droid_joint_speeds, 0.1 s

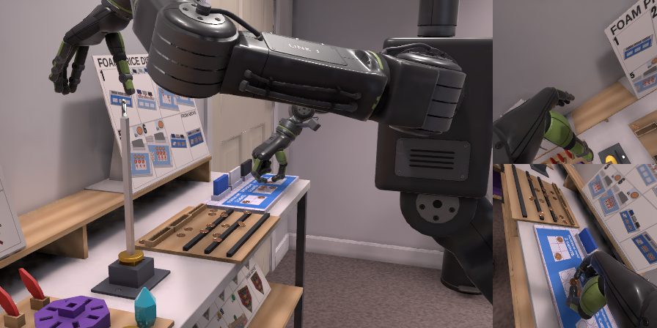R joints 44 85 -62 111 93 -40 -22, 408 -347 31, 0 0 -100, 75 66 0, 6, tips 17 32 107, 18 60 108, 7 45 64, -10 42 57, -22 41 52. L joints 102 40 -71 91 71 -92 47, 563 189 324, 0 0 -100, -100 0 0, 96, tips 15 12 123, 21 -106 124, 4 -106 125, -13 -107 122, -28 -104 102. Torso joints 355. Base. Camera 45 958 395, 30 -93 -22, -95 -31 1

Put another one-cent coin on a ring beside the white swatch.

[-0.02, -0.12, 0.00, -0.21, 0.20, -0.12, -0.35, 1.00, 0.000, 0.000, 0.000, 0.000, 0.000, 0.000, 0.000, 0.000, 0.000, 0.000, 0.000, 0.000, 0.000, 0.000, 0.000, 0.00, 0.00, 0.00, 0.00, 0.00, 0.00, 0.00, 0.00, 0.000, 0.000, 0.000, 0.000, 0.000, 0.000, 0.000, 0.000, 0.000, 0.000, 0.000, 0.000, 0.000, 0.000, 0.000, 0.000, 0.000, 0.000, 0.00]
